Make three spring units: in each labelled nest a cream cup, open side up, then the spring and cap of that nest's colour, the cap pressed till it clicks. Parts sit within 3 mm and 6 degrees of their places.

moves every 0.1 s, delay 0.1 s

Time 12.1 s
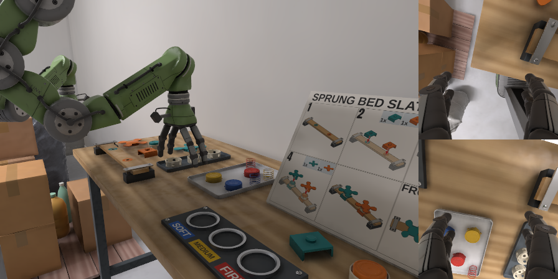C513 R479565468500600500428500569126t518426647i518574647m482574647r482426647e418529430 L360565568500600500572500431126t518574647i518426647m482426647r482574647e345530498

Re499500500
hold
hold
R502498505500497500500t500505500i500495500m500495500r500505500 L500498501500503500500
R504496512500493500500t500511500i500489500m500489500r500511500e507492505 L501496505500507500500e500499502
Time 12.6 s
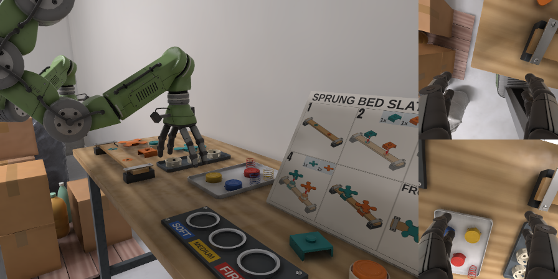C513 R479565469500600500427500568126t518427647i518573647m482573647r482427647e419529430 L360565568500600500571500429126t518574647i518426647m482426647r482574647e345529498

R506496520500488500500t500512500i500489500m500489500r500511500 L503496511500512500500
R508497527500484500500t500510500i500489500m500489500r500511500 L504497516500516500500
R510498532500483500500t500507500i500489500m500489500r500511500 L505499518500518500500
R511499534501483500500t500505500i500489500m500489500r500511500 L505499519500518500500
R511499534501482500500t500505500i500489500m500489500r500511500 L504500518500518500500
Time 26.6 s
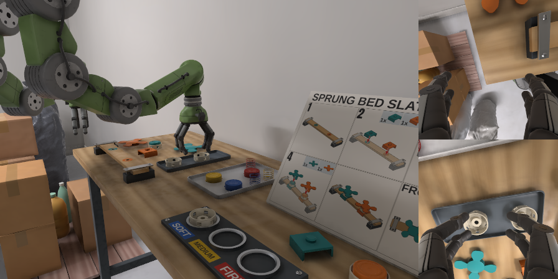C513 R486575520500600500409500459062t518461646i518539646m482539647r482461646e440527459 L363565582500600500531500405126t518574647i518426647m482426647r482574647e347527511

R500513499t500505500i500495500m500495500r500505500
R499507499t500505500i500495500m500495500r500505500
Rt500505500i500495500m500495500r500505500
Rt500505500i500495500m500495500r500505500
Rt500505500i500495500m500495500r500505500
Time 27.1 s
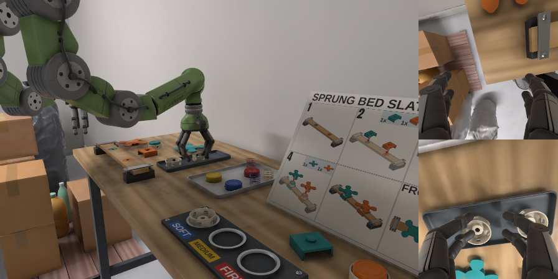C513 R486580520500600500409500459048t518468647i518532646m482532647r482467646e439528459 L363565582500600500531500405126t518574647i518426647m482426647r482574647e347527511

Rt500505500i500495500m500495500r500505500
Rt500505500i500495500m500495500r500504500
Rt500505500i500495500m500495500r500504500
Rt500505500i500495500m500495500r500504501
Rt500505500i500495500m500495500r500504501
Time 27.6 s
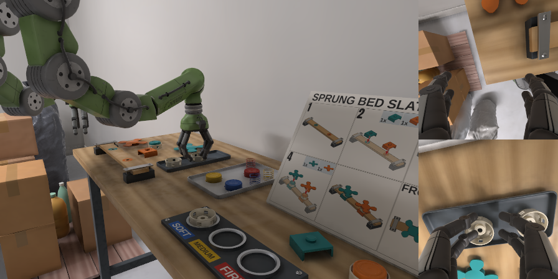C513 R486580520500600500409500459033t518476647i518525646m482525647r482473646e439528459 L363565582500600500531500405126t518574647i518426647m482426647r482574647e348527511

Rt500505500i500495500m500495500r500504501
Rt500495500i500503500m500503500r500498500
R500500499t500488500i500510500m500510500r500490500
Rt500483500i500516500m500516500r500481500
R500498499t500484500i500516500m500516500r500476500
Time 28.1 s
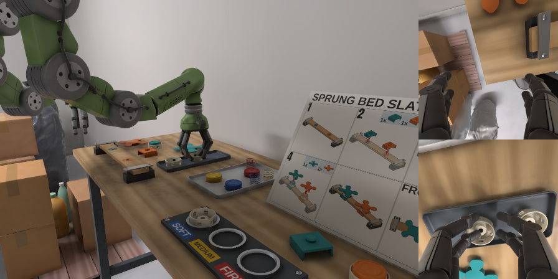C513 R486580520500600500409500459039t518472647i518527647m482527647r482474646e439528459 L363565582500600500531500405126t518574647i518426647m482426647r482574647e348527511

Rt500490500r500478499
R500498499r500490500
R500497499i500503500r500501500
R500492499r500506501
R499488499r500506501
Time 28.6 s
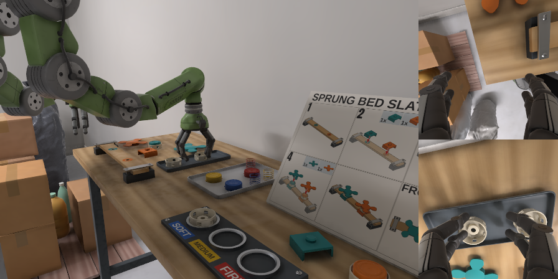C513 R486579519500600500409500459065t518459647i518540647m482540647r482454646e439528459 L364565582500600500531500405126t518574647i518426647m482426647r482574647e347527511

R499487499r500504500
R500488499r500502500
R500492499
hold
hold
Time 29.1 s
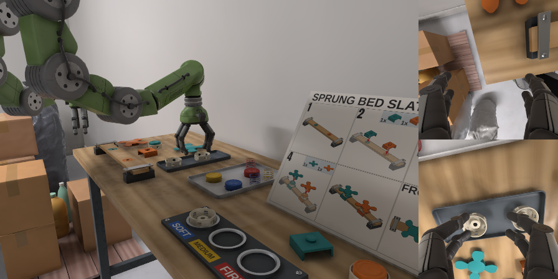C513 R486573519500600500409500459065t518459647i518541647m482540647r482459647e440526459 L364565582500600500531500405126t518574647i518426647m482426647r482574647e347527511

hold
R501491501
R504483504
R509486513
R514496518
R512506515
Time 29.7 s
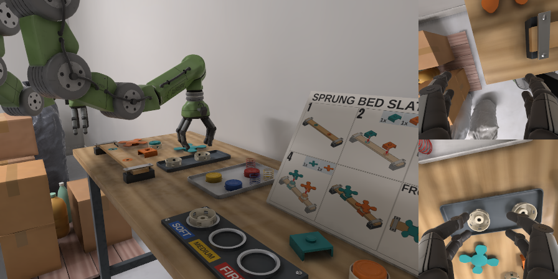C513 R489569523500600500409500459065t518459647i518541647m482540647r482459647e444522465 L363565582500600500531500405126t518574647i518426647m482426647r482574647e347527511

R506512508
R502510502
R500504499
R499501499
hold
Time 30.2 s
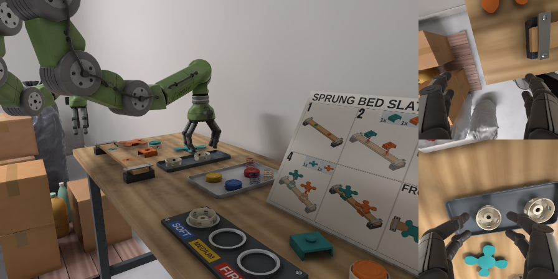C513 R492573527500600500409500459065t518459647i518541647m482540647r482459647e445523466 L363565582500600500531500405126t518574647i518426647m482426647r482574647e347527511

hold
hold
hold
R500507498t500503500i500497500m500497500r500503500
R500514498t500505500i500495500m500495500r500505500
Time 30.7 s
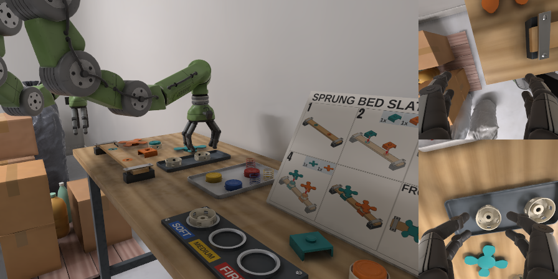C513 R492574527500600500409500459065t518459647i518541647m482540647r482459647e445523466 L364565582500600499531499405126t518574647i518426647m482426647r482574647e347527511

R500515498t500505500r500505500
R500512499t500505500i500495500m500495500r500505500
Rt500505500i500495500m500495500r500505500
R499502499t500505500i500495500m500495500r500505500
Rt500505500i500495500m500495500r500505500
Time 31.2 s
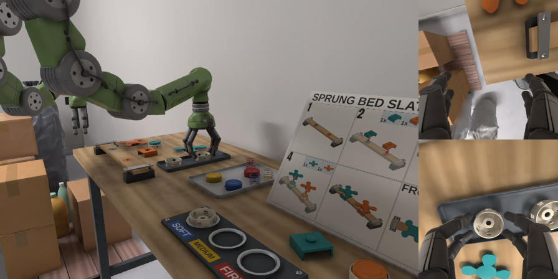C513 R492580527500600500409500459051t518467647i518534647m482534647r482466647e445525466 L364565582500600500531500405126t518574647i518426647m482426647r482574647e347527511

Rt500505500i500495500m500495500r500505500
Rt500505500i500495500m500495500r500505500
Rt500501500i500495500m500499500r500505500
Rt500502499i500498499m500498499r500502499
Rt500508498i500489497m500488497r500511497
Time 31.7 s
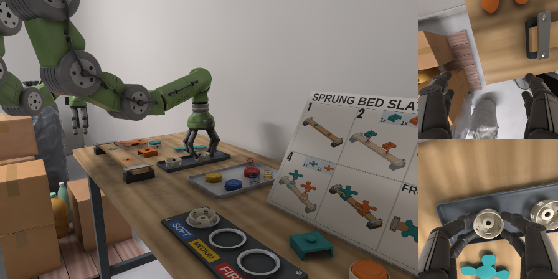C513 R491580527500600500409500459043t518471647i518530647m482530647r482470647e445525466 L363565582500600500531500405126t518574647i518426647m482426647r482574647e347527511

Rt500515496i500480494m500478494r500520494
Rt500519494i500474491m500473491r500525492
R500498499i500475492
R500490498
R500480496
R503469490
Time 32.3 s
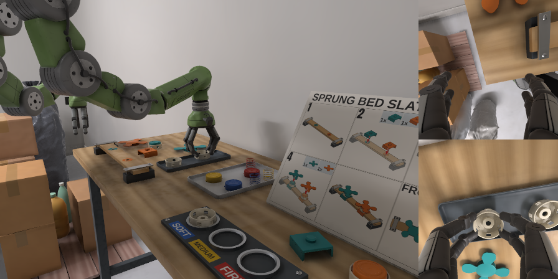C513 R492576526500600500409500459038t519473646i518527646m482528646r482472646e445524466 L364565582500600500531500405126t518574647i518426647m482426647r482574647e347527511

R506464481
R509470467
R512481455
R514491449
R514497446
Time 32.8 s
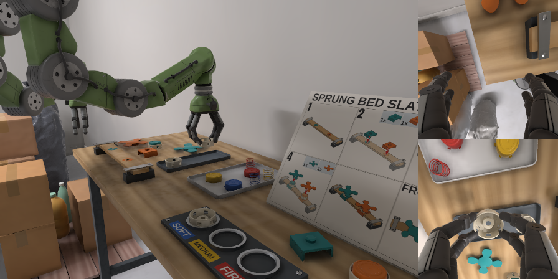C513 R497563508500600501409501459038t519473646i518527646m482528646r482472646e444522455 L363565582500600499531499405126t518574647i518426647m482426647r482574647e347527511

R513500446
R513500446
R511500445
R510500445
R509500445
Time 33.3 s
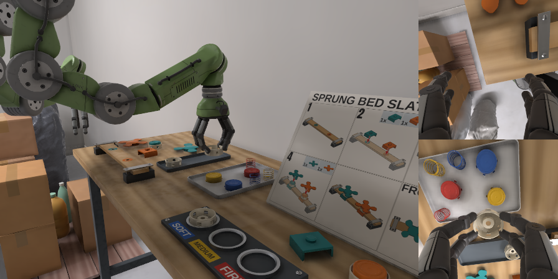C513 R503563479500600501409500459038t519473646i518527646m482528646r482472646e439523441 L364565582500600499531499405126t518574647i518426647m482426647r482574647e348527511

R509500445
R508500445
R507500445
R506500445
R505500445
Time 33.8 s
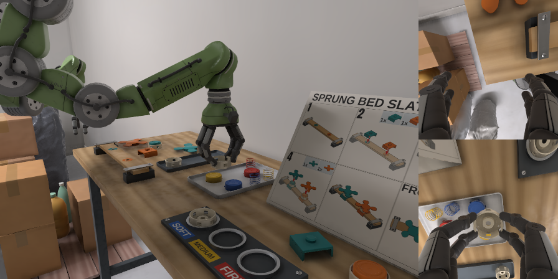C513 R507563450500600501409500459038t519473646i518527646m482528646r482472646e435522432 L364565582500600500531500405126t518574647i518426647m482426647r482574647e348527511

R504500445
R503500445
R502500445
R502499445
R501499445
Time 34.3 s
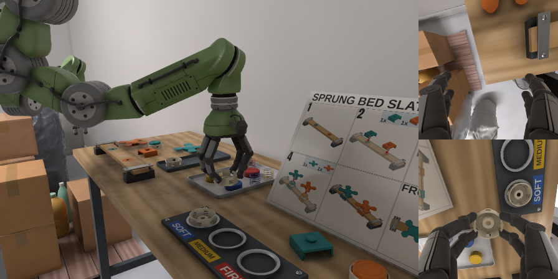C513 R508563421500600501409500459038t519473646i518527646m482528646r482472646e434520426 L364565582500600500531500405126t518574647i518426647m482426647r482574647e348527511

R500500445
R499502447
R498505449
R498511458
R498518469
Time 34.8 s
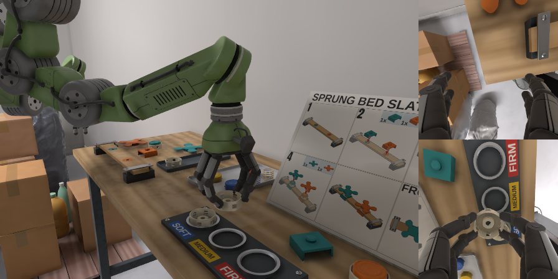C513 R508566394500600501409500459038t519473646i518527646m482528646r482472646e437520419 L364565582500600500531500405126t518574647i518426647m482426647r482574647e348527511

R498520482
R499518491
R499511497
R499505500
R499501500
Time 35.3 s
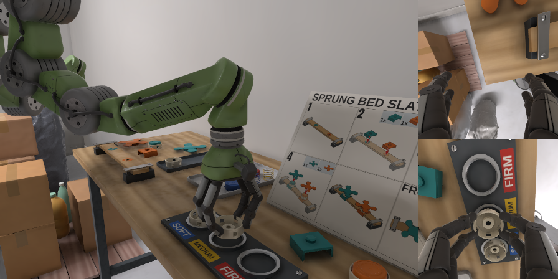C513 R507574388500600500409500459038t519473646i518527646m482528646r482472646e437523418 L364565582500600500531500405126t518574647i518426647m482426647r482574647e348527511

hold
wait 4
R499500501
hold
Ri501476492m501476492r501524492
hold
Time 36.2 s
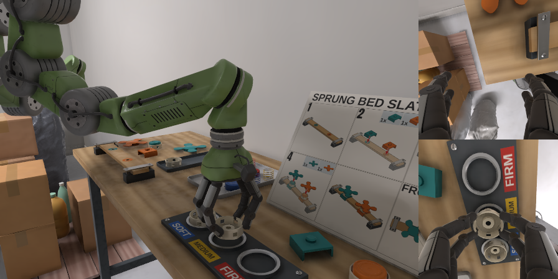C513 R507574389500600500409500459038t519473646i518527646m482528646r482472646e437523418 L364565582500600500531500405126t518574647i518426647m482426647r482574647e348527511

hold
R498503500
R497507500
R497508500i501476492m501475492r501524492
R499507499i501476492m501475492r501524492
R499505499i501476492m501475492r501524492
R499504500i501476492m501476492r501524492
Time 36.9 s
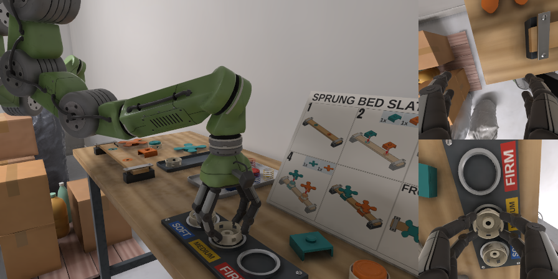C513 R507578389500600500409500459038t519473646i518527646m482528646r482472646e437525419 L364565582500600500531500405126t518574647i518426647m482426647r482574647e348527511

Ri501476492m501476492r501524492
Ri501476492m501475492r501524492
Ri501476492m501475492r501524492
Ri501476492m501475492r501524492
Rt499513496i501482495m501481495r501518495
Rt500504499i500494499m500493499r500506499
R499498499t500499500i500501500m500501500r500499500
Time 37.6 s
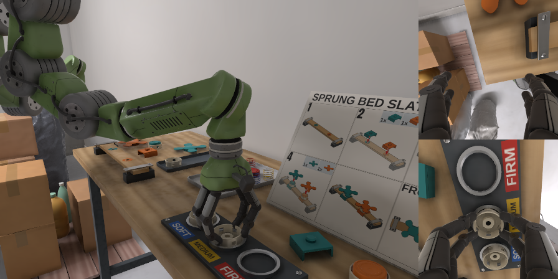C513 R507579389500600500409500459039t519473646i518528646m482528647r482472646e436525419 L364565582500600500531500405126t518574647i518426647m482426647r482574647e348527511

Rt500499500i500501500m500501500r500499500
R499498500t500498500i500501500m500501500r500499500
R499497500t500498500i500502500m500502500r500498500
R499496500t500495500i500505500m500505500r500495500
R500489501t500494500i500506500m500505500r500494500
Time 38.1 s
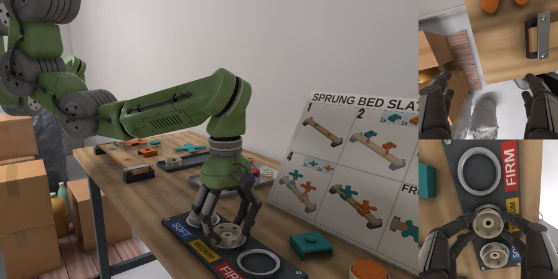C513 R507577389500600500409500459046t519469646i518531646m482532647r482469646e436525419 L364565582500600500531500405126t518574647i518426647m482426647r482574647e348527511

R500480503t500496500i500504500r500496500
R502471513500499500500m500501500
R504468525500498500500
R505476540
R505487550501499500500
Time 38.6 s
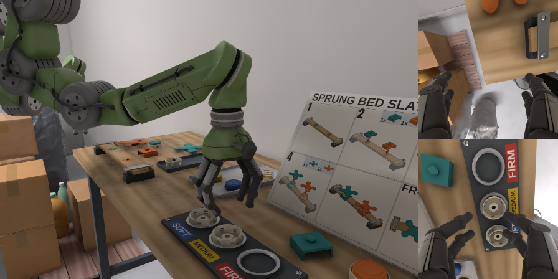C513 R509564399500600499409500458054t519465646i518535646m482535647r482465646e437520421 L364565582500600500531500405126t518574647i518426647m482426647r482574647e348527511

R503495555501499500500e496498513 L499500500
R500499555500498500500e495499513
R497500555
R494500555501499500500
R490500554502499500500
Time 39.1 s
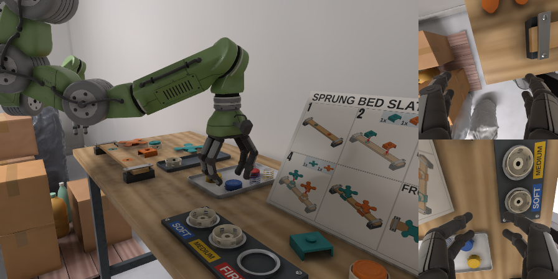C513 R509563429500600499411500455054t519465646i518535646m482535647r482465646e434520428 L364565582500600500531500405126t518574647i518426647m482426647r482574647e348527511

R488500553501498500500
R485500553
R482500553501499500500
R480499552
R478500550501499501500
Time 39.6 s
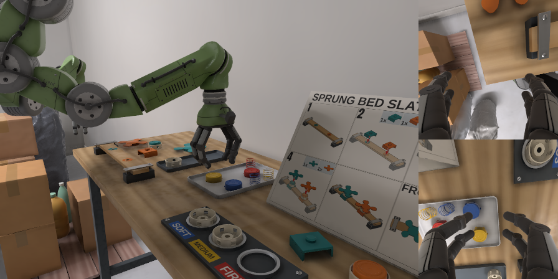C513 R501563458501600499412500453054t519465646i518535646m482535647r482465646e431522434 L364565582500600500531500405126t518574647i518426647m482426647r482574647e348527511

R475500549501498501500
R473499548
R472499547501499500500
R470500546501498500500e496500510
R468500545e497498511
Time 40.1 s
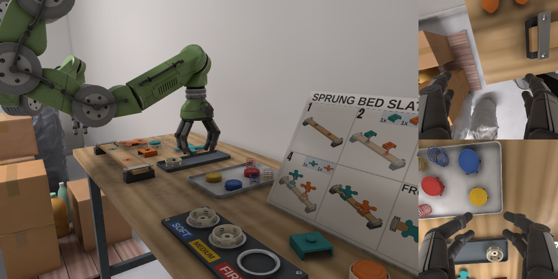C513 R487563485501600499413500451054t519465646i518535646m482535647r482465646e429523439 L364565582500600500531500405126t518574647i518426647m482426647r482574647e348527511

R467500545e498500513
R467501543501499500500
R469503540501498501500
R473509533501498501500
R479516524
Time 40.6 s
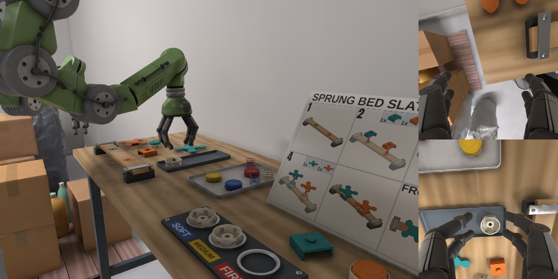C513 R471566507500600499414500449054t519465646i518535646m482535647r482465646e429524447 L363565582500600500531500405126t518574647i518426647m482426647r482574647e348527511

R487519514501499500500
R494518507501498500500
R498512502
R500505499
R500501499501500500500
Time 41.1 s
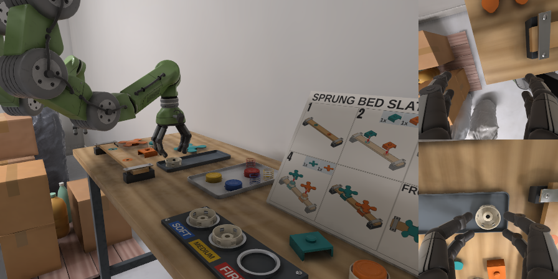C513 R467573512500600499415500447054t519465646i518535646m482535647r482465646e428528448 L363565582500600500531500405126t518574647i518426647m482426647r482574647e347527511

hold
R500500499
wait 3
R500499498
hold
hold
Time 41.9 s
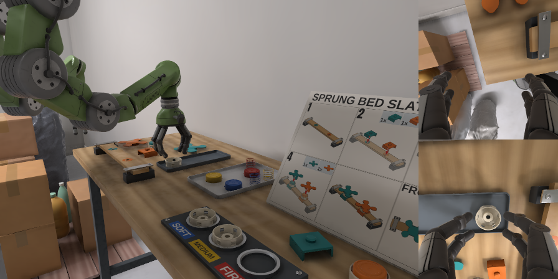C513 R467573512500600500415500447054t519465646i518535646m482535647r482465646e428528448 L363565582500600500531500405126t518574647i518426647m482426647r482574647e348527511

R500500499
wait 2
R500507499
R501514499
R501515499
R500512499
R500507499
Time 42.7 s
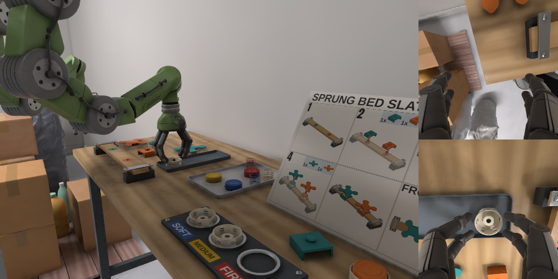C513 R468579512500600500415500447054t519465646i518535646m482535647r482465646e428531447 L363565582500600500531500405126t518574647i518426647m482426647r482574647e348527511

hold
hold
hold
Rt499505500i500495500m500495500r500505500
hold
Rm500495500
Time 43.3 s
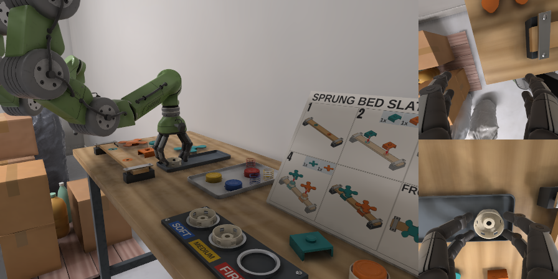C513 R468580512500600500415500447048t518468646i518532646m482532647r482468646e428531447 L363565582500600500531500405126t518574647i518426647m482426647r482574647e348527511

Rt500505500i500495500m500495500r500505500
Rt500505500i500495500m500495500r500505500
Rt500499500m500499500r500501500
Rt500505498i500491498m500490497r500508498
Rt500512496i500482495m500481494r500518495
Rt500519494i500476492m500474491r500526491
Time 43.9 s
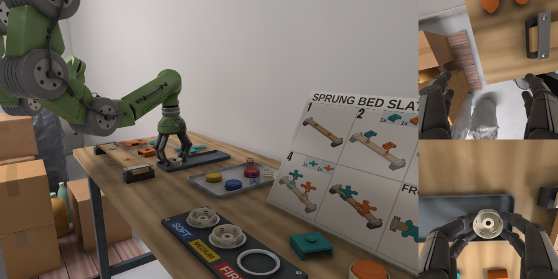C513 R468580512500600500415500447042t518470646i518528646m482528646r482471646e428531447 L363565582500600500531500405126t518574647i518426647m482426647r482574647e348527511

hold
hold
Ri500477492
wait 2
R500490498
R501479497
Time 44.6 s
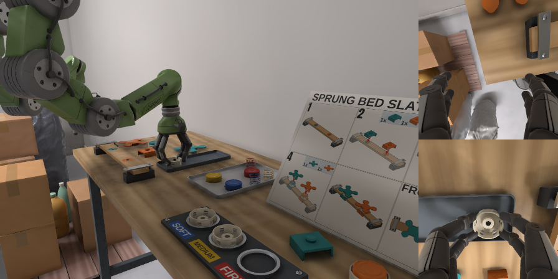C513 R467580512500600500415500447039t519472646i518527646m482527646r482472646e428531447 L363565582500600500531500405126t518574647i518426647m482426647r482574647e348527511

R505469492
R512464484
R521471472
R528482462
R532492456
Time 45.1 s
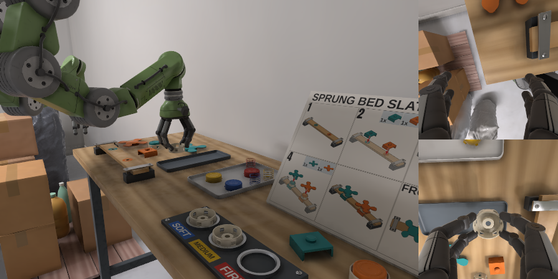C513 R474565503500600500415500447039t519472646i518527646m482527646r482472646e429524444 L363565582500600499531499405126t518574647i518426647m482426647r482574647e348527511

R532497453
R530500453
R529500453
R528500452
R527500450
